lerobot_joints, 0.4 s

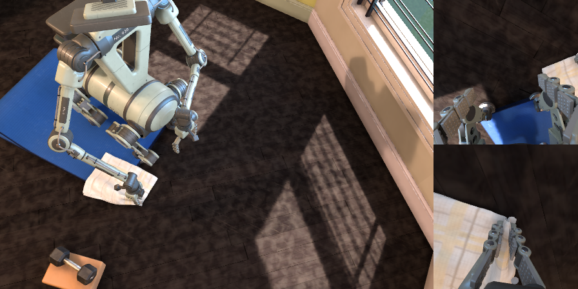R joints 3 39 -42 72 38 -53 4, 352 -337 28, 0 -1 -100, 32 -95 1, 11. L joints 26 13 -62 96 30 -96 62, 407 -18 242, 0 0 -100, 0 -100 0, 116. Torso joints 12. Camera 1000 -649 1728, -27 42 -87, 80 60 4
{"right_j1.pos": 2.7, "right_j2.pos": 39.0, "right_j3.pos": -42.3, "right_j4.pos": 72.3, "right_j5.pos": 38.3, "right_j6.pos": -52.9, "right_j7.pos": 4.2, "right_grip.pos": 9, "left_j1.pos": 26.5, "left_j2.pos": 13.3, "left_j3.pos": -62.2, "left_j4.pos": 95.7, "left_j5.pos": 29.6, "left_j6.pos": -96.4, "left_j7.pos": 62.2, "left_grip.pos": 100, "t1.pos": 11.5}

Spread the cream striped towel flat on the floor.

{"right_j1.pos": 0.0, "right_j2.pos": 43.5, "right_j3.pos": -40.9, "right_j4.pos": 81.0, "right_j5.pos": 38.9, "right_j6.pos": -55.9, "right_j7.pos": 7.1, "right_grip.pos": 5, "left_j1.pos": 26.5, "left_j2.pos": 13.3, "left_j3.pos": -62.2, "left_j4.pos": 95.7, "left_j5.pos": 29.6, "left_j6.pos": -96.5, "left_j7.pos": 62.2, "left_grip.pos": 100, "t1.pos": 11.3}
